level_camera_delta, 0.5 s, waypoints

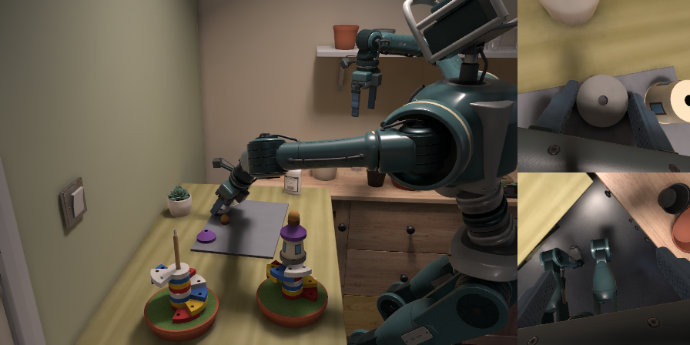R 328 351 1380, 0 100 0, 59 0 81, 110. L -122 622 1241, -48 82 32, 55 0 83, 56. Base. Camera 649, 0 38 93, 100 1 0

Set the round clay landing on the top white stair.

R500500500500500500500 L500500498500499500487 B499500500
